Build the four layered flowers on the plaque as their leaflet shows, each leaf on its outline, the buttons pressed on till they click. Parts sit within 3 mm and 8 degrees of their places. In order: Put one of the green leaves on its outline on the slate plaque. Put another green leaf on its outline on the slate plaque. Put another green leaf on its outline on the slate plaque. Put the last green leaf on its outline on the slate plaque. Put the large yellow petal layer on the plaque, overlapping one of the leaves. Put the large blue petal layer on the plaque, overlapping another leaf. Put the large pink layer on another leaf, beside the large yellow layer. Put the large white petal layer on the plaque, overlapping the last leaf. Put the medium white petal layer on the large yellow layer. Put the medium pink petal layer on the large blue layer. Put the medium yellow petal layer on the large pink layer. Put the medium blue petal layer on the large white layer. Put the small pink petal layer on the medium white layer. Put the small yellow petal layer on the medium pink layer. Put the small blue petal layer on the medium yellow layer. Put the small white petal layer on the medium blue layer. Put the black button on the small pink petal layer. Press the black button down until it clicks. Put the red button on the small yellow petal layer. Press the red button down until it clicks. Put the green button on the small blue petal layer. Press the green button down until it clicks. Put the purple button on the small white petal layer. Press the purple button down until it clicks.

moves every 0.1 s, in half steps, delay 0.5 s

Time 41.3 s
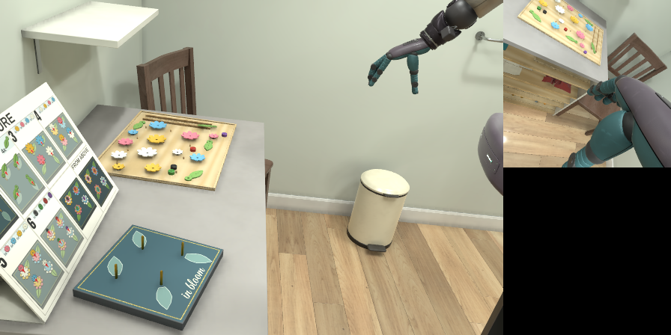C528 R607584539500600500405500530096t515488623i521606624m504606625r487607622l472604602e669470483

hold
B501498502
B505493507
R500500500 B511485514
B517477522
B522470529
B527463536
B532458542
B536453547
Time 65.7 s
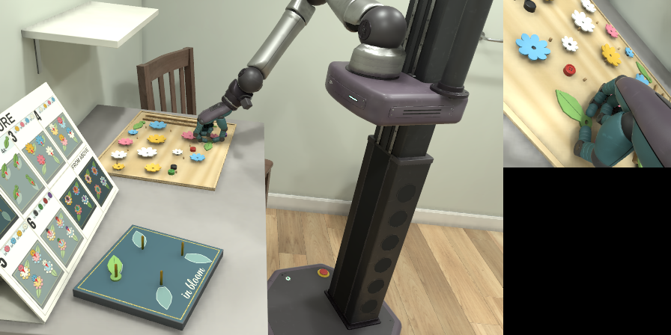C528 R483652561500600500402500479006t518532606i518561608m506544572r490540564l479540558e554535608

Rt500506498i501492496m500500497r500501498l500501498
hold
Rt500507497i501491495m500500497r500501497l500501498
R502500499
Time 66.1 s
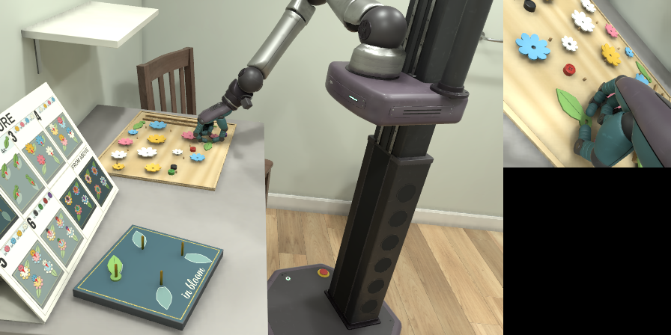C528 R483652561500600500402500479006t518532606i519561608m506544569r490540561l479540555e554535608

R502486499m500500497r499501498l500501498
R501472494500498500500
R501454474500492500500
R501448444500484500500m500501499r500501499l500500499
R500454410500474500500
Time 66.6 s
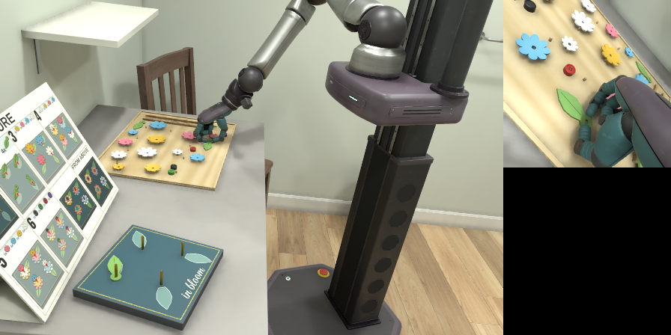C528 R483652561500600500402500479006t518532606i518561608m506544565r490541558l478541553e554535608

R499466380500468500500e438472461
R499478363500462500500e427486457
R497484354500460500500
R499486353500458500500
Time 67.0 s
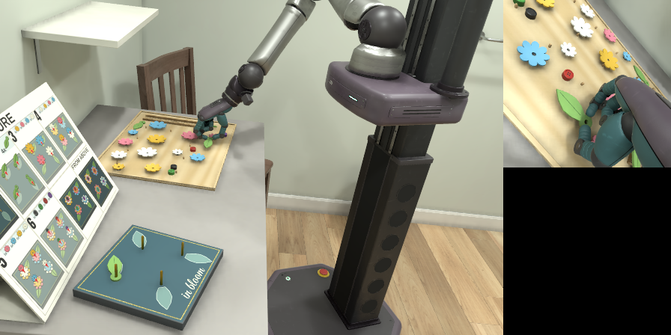C528 R483647558500600500403500476006t518532607i518560608m506544563r490542557l478542551e553529606

R499486353500456500500
R499486353500454500500
R499486353500454500500e411482412
R499484353500452500500
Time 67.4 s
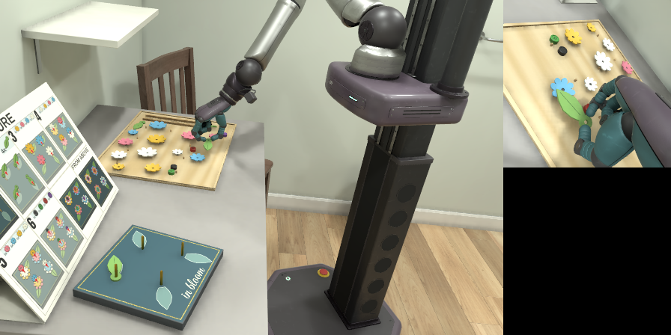C528 R483643539500600500409500459006t518532607i518560608m506545563r490543556l478542551e543525600

R499484353500452500500
R499484353500452500500
R499484353498452501500
R499484353498452501500
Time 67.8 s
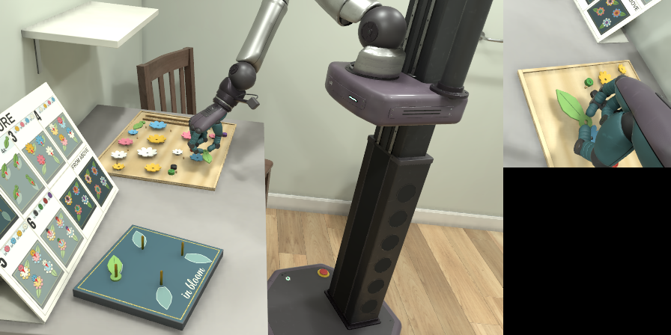C528 R482641516500600500422500438006t518532607i518560608m506545563r490543556l478542551e528523587

R499484353500452500500
R499484353500452500500
R499482353500452500500
R500480354500452500500
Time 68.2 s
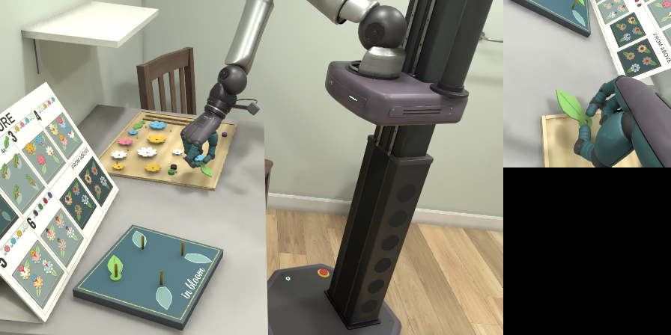C528 R482639493500600500440501420006t518532607i518560608m506545563r490543556l478542551e515518569

R500478354500454500500
R500482354500456500500e497494350
R499490353500456500500e502508353
R499496353498458501500e505522358
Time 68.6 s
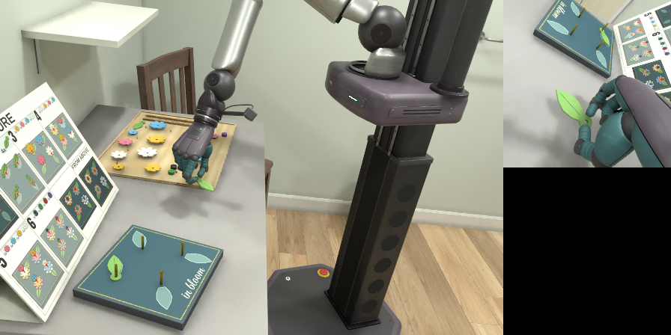C528 R481636470500600500463501407006t518532607i518560608m506545563r490543556l478542551e508514546

R500502357497460500500
R501510372498466501500
R499516390500472500500
R501520422500478500500
